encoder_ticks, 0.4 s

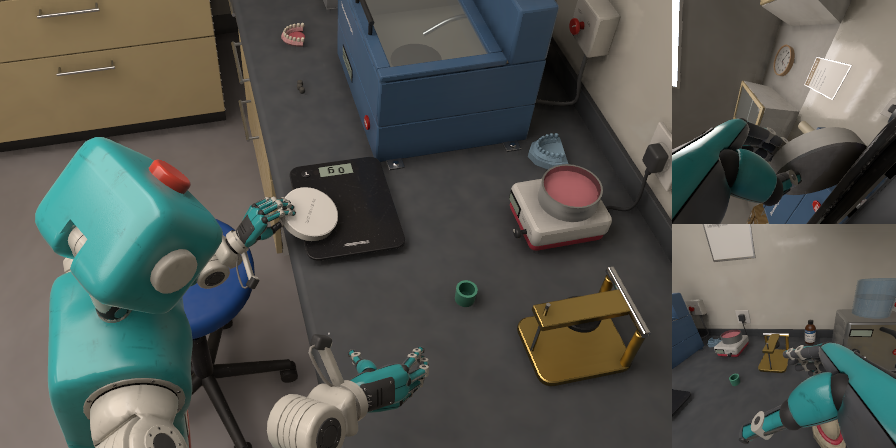R joints 48 43 -13 142 -123 85 -85, 325 -72 259, 24 81 -54, 97 -25 6, 63, tips 10 -8 81, 14 69 82, 3 70 83, -8 70 80, -19 69 68. L joints -27 25 17 91 28 53 1, 275 339 53, 96 26 -11, -12 2 -99, 12, tips 3 -19 81, 12 -39 82, 1 -42 83, -8 -44 81, -19 -38 71. Torso joints 391. Camera 167 -522 1049, 14 63 -76, 98 -21 0
2595,2532,1901,3666,647,3016,1085,63,10,-8,81,14,69,82,3,70,83,-8,70,80,-19,69,68,1743,2328,2245,3082,2369,2647,2059,12,3,-19,81,12,-39,82,1,-42,83,-8,-44,81,-19,-38,71,391

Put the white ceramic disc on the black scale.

2594,2532,1900,3664,646,3015,1084,63,10,-8,81,14,69,82,3,70,83,-8,70,80,-19,69,68,1719,2321,2246,3111,2394,2549,2057,0,14,-48,65,13,-27,75,3,-33,79,-8,-36,79,-19,-38,72,391
